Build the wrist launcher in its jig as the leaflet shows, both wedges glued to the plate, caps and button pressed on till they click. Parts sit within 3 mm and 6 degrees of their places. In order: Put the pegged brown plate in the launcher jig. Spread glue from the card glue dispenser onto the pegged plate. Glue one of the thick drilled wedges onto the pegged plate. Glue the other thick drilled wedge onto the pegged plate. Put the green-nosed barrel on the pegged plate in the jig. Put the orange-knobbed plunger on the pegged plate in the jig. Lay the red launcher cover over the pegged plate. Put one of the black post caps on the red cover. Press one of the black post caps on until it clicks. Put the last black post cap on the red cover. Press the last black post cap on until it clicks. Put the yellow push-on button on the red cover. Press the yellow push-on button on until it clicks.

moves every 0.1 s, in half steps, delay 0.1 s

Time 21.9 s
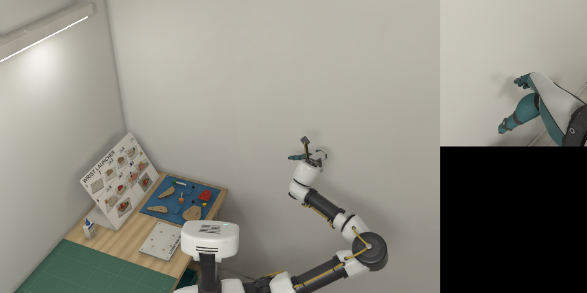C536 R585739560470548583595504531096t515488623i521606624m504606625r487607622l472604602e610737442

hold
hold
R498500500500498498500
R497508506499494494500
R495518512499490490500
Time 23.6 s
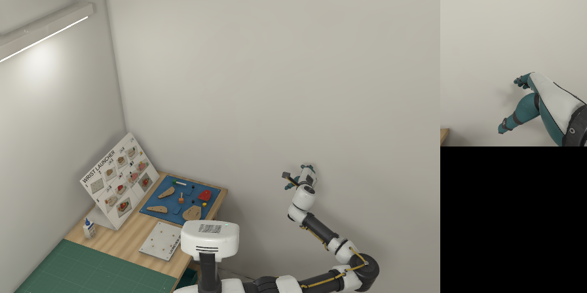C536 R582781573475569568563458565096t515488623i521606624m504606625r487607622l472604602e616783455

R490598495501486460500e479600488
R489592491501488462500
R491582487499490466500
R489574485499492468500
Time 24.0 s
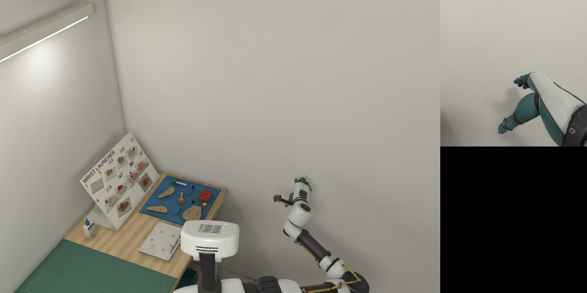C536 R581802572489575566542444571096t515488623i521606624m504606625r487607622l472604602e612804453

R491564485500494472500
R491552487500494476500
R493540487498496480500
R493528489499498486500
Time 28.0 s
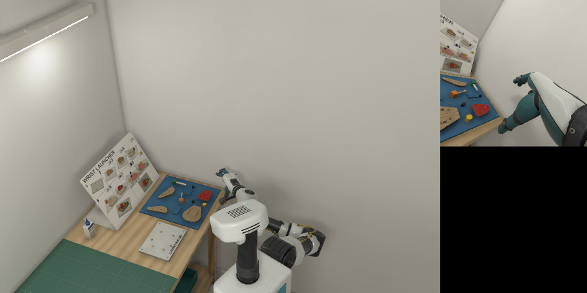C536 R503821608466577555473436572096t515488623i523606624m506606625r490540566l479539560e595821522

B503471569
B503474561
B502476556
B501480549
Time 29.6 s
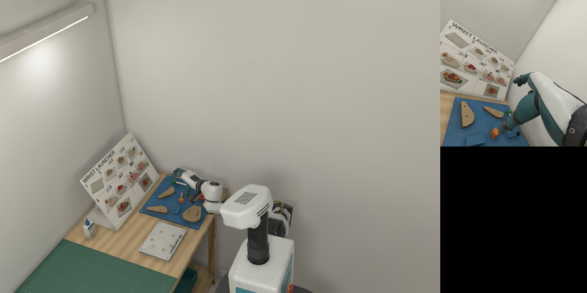C536 R457821607451577541451436559096t515488623i523606624m506606625r490540566l479539560e569821559

E420593
E408607
E413602
E434576
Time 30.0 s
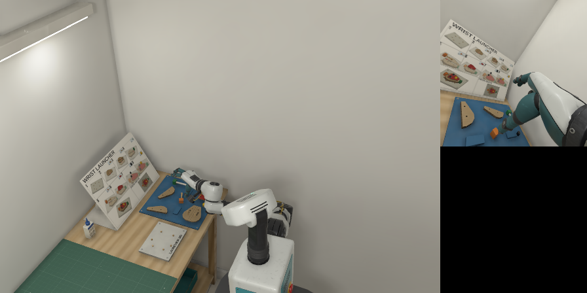C536 R457821607451577541451436559096t515488623i523606624m506606625r490540566l479539560e569821559

hold
hold
hold
hold
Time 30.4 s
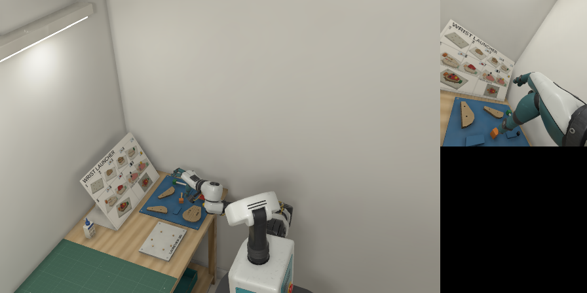C536 R457820607451577541451436559096t515488623i523606624m506606625r490540566l479539560e569821559

hold
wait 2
R503506497496500494500t500503501i500497501m500499500l500500499
R508518495491500488500t500507502i500495502m500496501r500501498l500500498
R515530493484500479500t500501500i500499500m500498500r500501500l500500499
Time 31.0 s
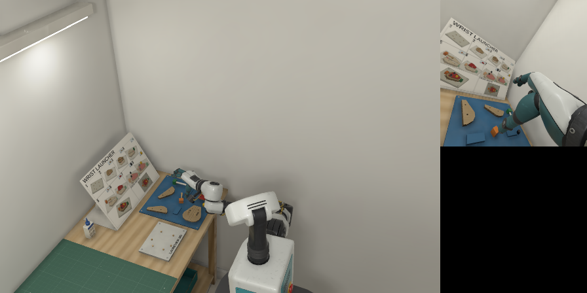C536 R457822607452579539449439561096t515489623i523604625m506606625r490540566l479539560e569821559

R519540494480500474500
R522544493478500473500t500497499r500500501
R522546493478502473500i501504499
R524546494479502471500
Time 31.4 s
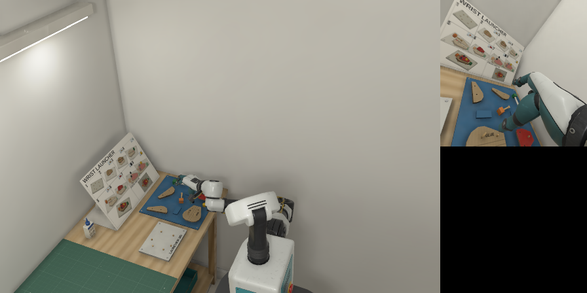C536 R462831606467590527440457568096t515490623i523600626m506604625r490541566l479539559e571816562

R522548493477500470500
R522548493477500470500
R522546493479500471500
R519544494480500474500
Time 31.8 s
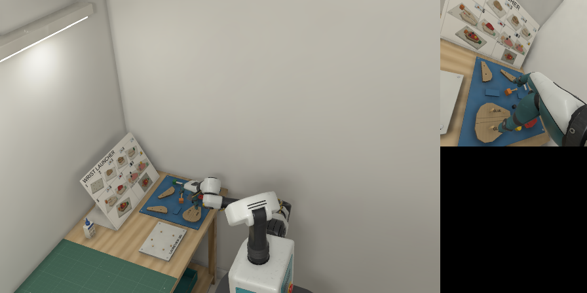C536 R467842604486598512435482573096t515489623i524604625m506604625r490541566l479539559e567819561

R517542495483500477500
R510534495490500486500
R506526496496500494500
hold
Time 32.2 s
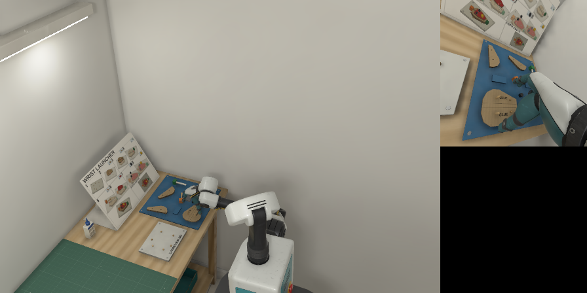C536 R471851603499600501433499574096t515489623i524604625m506604625r490541566l479539559e561825559

R501502498
hold
hold
hold
R498506482
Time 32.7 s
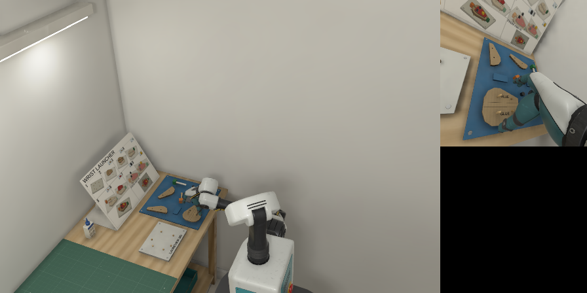C536 R471852603499600501433499574096t515489623i524604625m506604625r490541566l479539559e561826558

R495516468
R495526466
R496528475500502500500
R498522487
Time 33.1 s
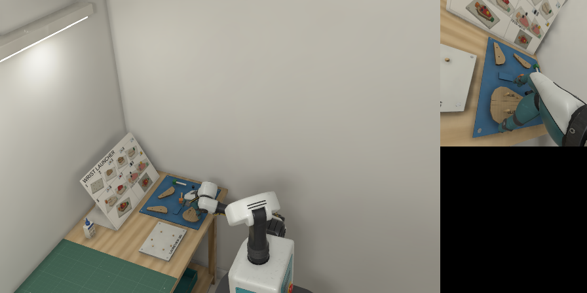C536 R470856599499600501433499574096t515489623i524604625m506604625r490541566l479539559e560831554

R500512494t500509501i500495501m500495500
R501504498
R501502498i500496500m500495500
Rt500505500i500497500m500495500
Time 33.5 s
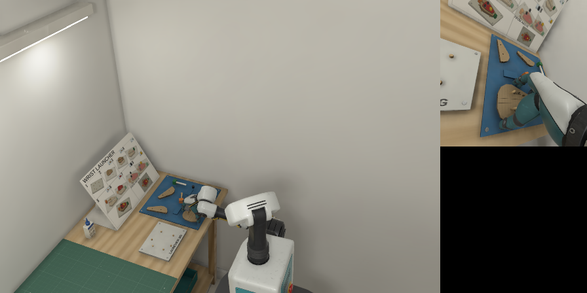C536 R469859597499600501434499575089t515496624i524600626m506600625r490541566l479539559e559834551

Rt499500500i500497500m501500500
Ri500496500
Rt500506501i500499500m500498500
Rt501514501i500498500m500494500r500500498l500501498
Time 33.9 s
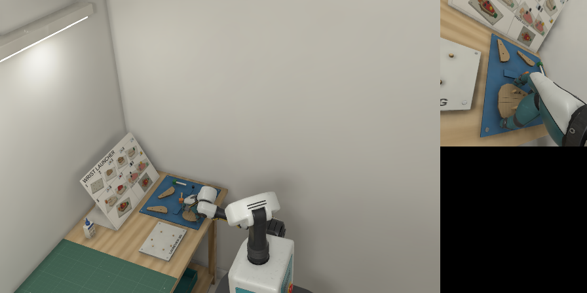C536 R469860597499600501434499575086t515496624i524596626m507599625r490541566l479539559e559834551

Rt501519501i499495501m500492500r500500497l501500497
Rt501516501i499493502r500500497l501501497
Ri499492501m500490500r500500497l501501497
Rr500500497
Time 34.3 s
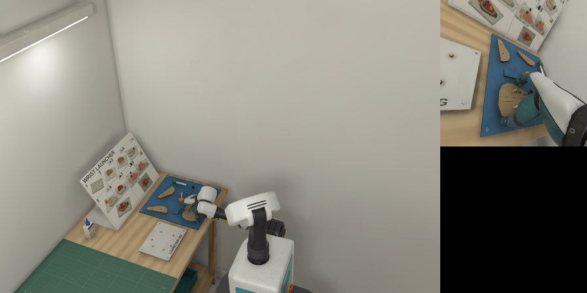C536 R470860597499600501434499575082t515501625i524598626m507599625r490541563l479539557e559834551

R498486495r500500497l500500498
R495468490t501516500m500492500r500500497l500500498
R481462470
R457474442r500501497l500501498
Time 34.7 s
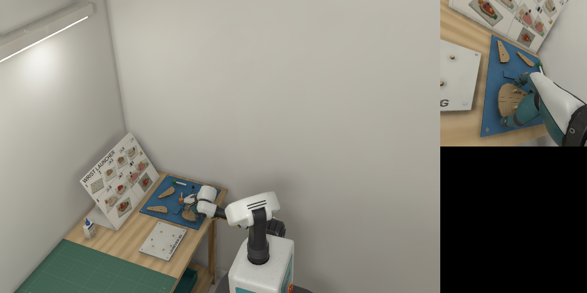C536 R469856596499600501434499575082t516500625i523596625m506597625r490541559l479540553e556835550

R440490419
R433496410
R433498408t500515500r499501499l500501499
R435500410
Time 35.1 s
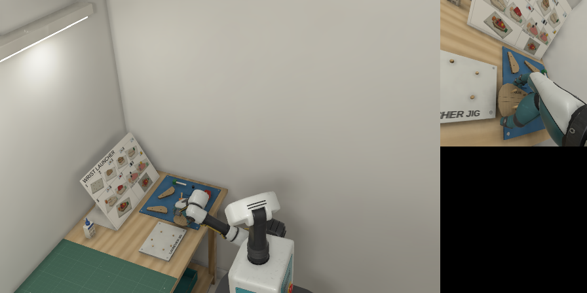C536 R458854583499600501434499575081t516500624i523596625m506598625r490541557l479541552e538846535

R438500414
R438500414
R445500423502498501500
R457502437
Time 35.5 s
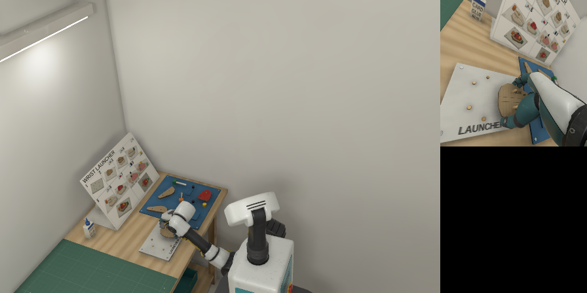C536 R444855566499600501434499575082t516500624i523596625m506597625r490542557l478542551e517851511

R473506458
R488508481
R498508495
hold
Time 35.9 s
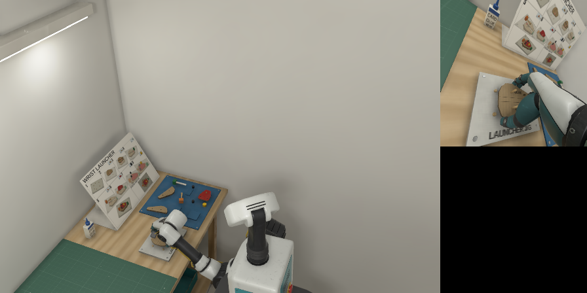C536 R438857557499600501433498574082t516500624i523596625m506597625r490542557l478542551e510850500

R503500499
hold
Rt499516501i500493501r500501499
hold
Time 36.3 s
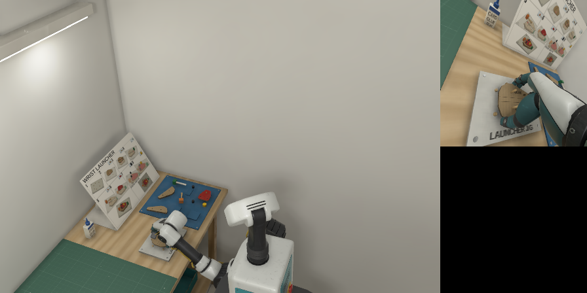C536 R438858557499600501433498574082t516500624i523596625m506597625r490542557l478542551e511850500

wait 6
R501498498
hold
hold
Rt501515500m499492500
hold
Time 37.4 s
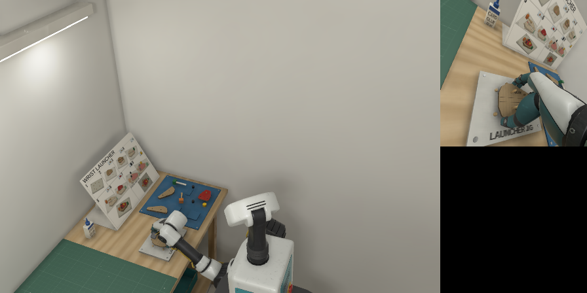C536 R438858557499600501433498574082t515500624i524596625m506598625r490543556l478542551e511850500

hold
R502500494
R503502492499502502500
R503504492
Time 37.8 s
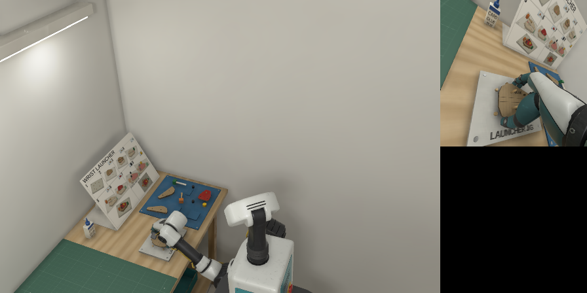C536 R438858557499600501433498574082t515500624i524596625m506598625r490543556l478542551e511850500

R501504496t501512501i500495501m500494500
Rt500504500i500498500m500498500
Rt500499500i500501500m500501500
R501498498t500497500i500503500m500503500
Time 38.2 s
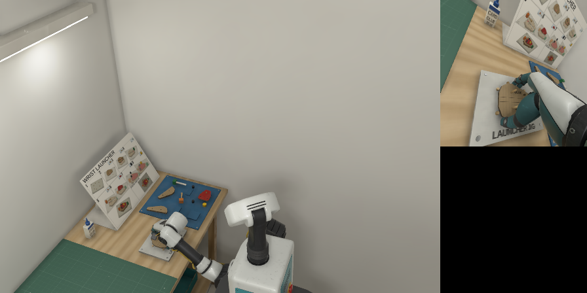C536 R438859556498600501434498575083t515500624i524597625m506598625r490543556l478542551e512850499

Rt500495500i500504500m500505500
R501496498t500487498i500507499m500508500r500498504l500498504
Rt500487497m500506500r500499504l500499503
Rt500493499m500502500r500498507l501498506
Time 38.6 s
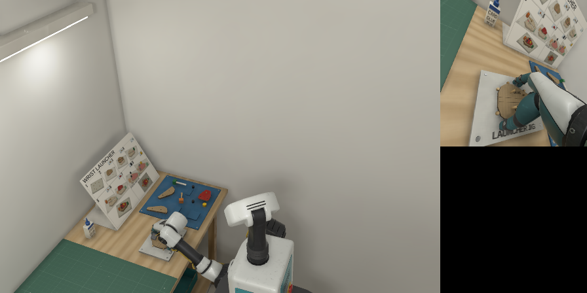C536 R438859556498600501434498575096t515490623i524604625m506606625r490541558l478541553e512850499

Rt500500501l501500503
Rr500499505l500500503
Rr500500502l500500502
R503484499t500513502i500485501m500488500r500500502l500499503
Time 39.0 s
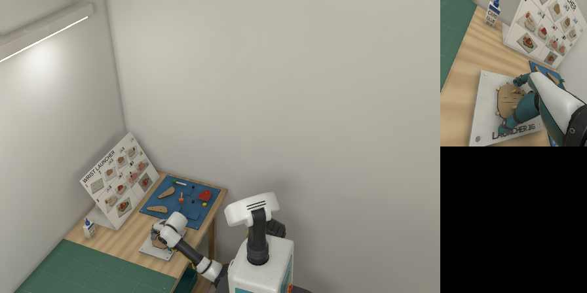C536 R438859556498600501434498575096t515487623i524606624m506606625r490540565l478540557e512850499

R503460499t500515502i500484501l501499502
R501444498t500514501i500487500m500488500
R499446497m500488500
R501462498i500495500m500495500
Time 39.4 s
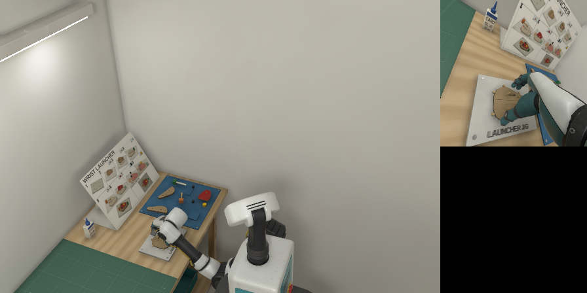C536 R438852557498600501434498575072t515503627i524589625m506593625r490540566l479539560e509849500

Rt500502498i500495500m500495500
Rt500499500i500497500
Rt500506500i500495500m500493499r500500499l500500499
Rt500503500i500499500m500499500r501500500l500501500
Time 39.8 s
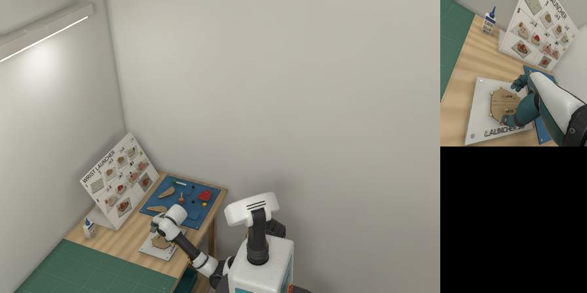C536 R438849557498600501434498575064t515505625i524584625m506585625r490540566l479539559e507848501

Rt500508500i500497500m500498500r500500499l500500499 B500500501
Rt500501500i500502500m500501501r500500501l500500501 B500497508
R501496496 B500492520
B500487534
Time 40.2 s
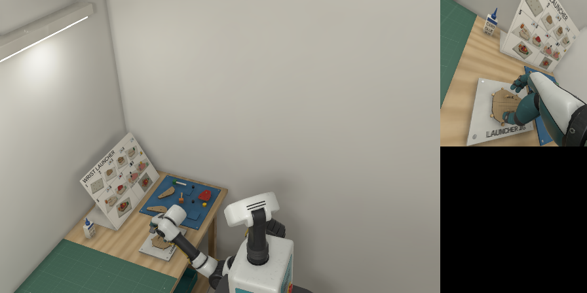C536 R436848555498600501432498574058t515511625i524583625m506584625r490540566l479539559e506848501

B500483547
B500479558
B500475566
B500474570
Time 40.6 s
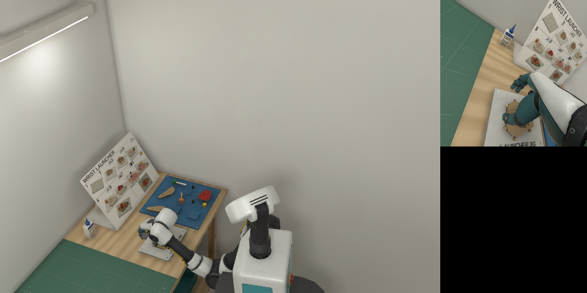C536 R422849545498600500420498560060t515509624i524584625m506584626r490540566l479539560e501848504

B500473572
B500474571
B501475567
B501477561
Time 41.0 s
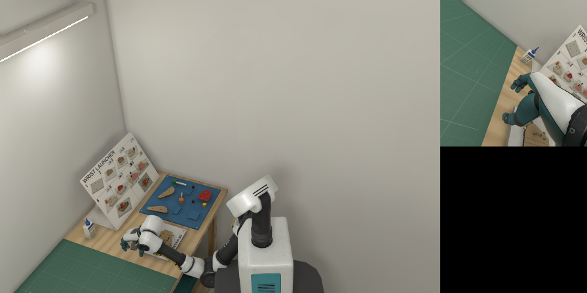C536 R410849531498600500410498544060t515509624i524584625m506584626r490540566l479539560e495848505

B500481551
B499486539
B500491524
B500496511
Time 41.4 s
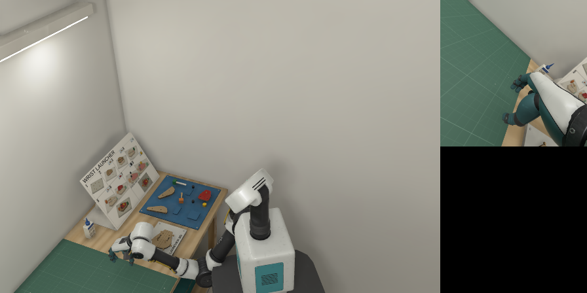C536 R402848519498600500405498531060t515509624i524584625m506584626r490540566l479539560e489848505

hold
hold
hold
hold
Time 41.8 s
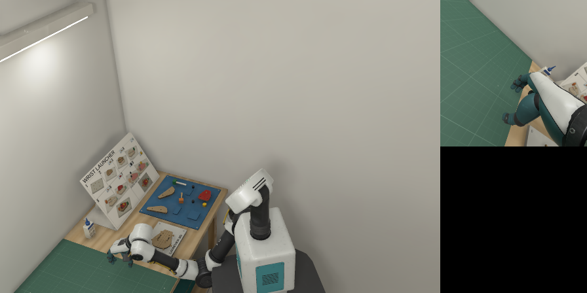C536 R402848518498600500405498530060t515509624i524584625m506584626r490540566l479539560e489848506

hold
hold
hold
R493496511494512505500
R483496527488524510500
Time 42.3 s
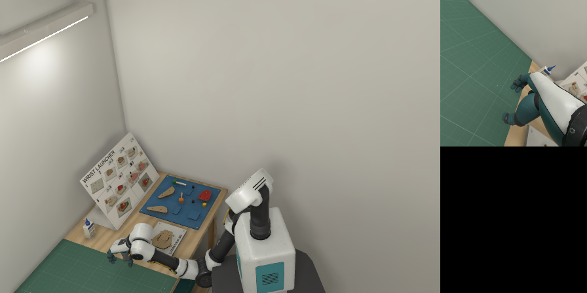C536 R402849518498600500405498530060t515509624i524584625m506584626r490540566l479539560e489848506

R471498544481540515500
R461498557475552520500
R456496564471560524500
R458496562472560526500
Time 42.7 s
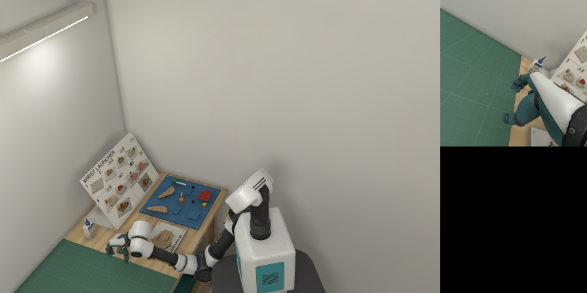C536 R395849526486599489416494554060t515509624i524584625m506584626r490540566l479539560e488848515

R457496561474560529500
R457498561478560530500
R457498561480562532500
R457498558484562534500
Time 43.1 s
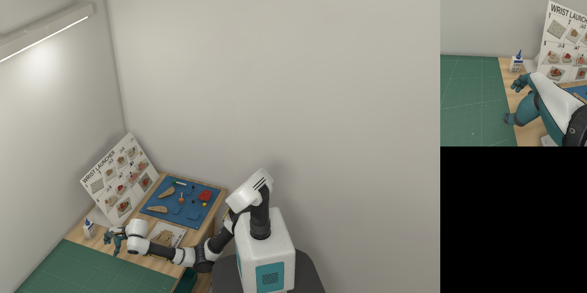C536 R386849539462591483447494585060t515509624i524584625m506584626r490540566l479539560e487848524

R456498557488562536500
R457500555492560538500
R457500555493560539500
R458500552495560538500
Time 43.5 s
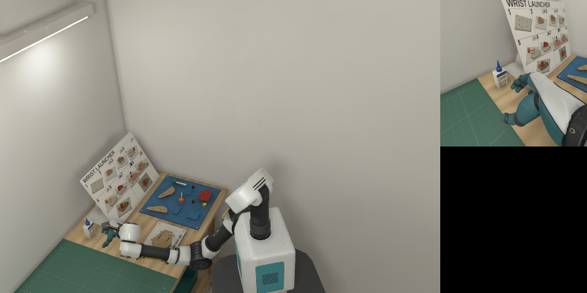C536 R374849554434575500494495600060t515509624i524584625m506584626r490540566l479539560e481844525

R461498547497554534500
R465498539498546530500
R471504528498530520500
R477506516499516511500
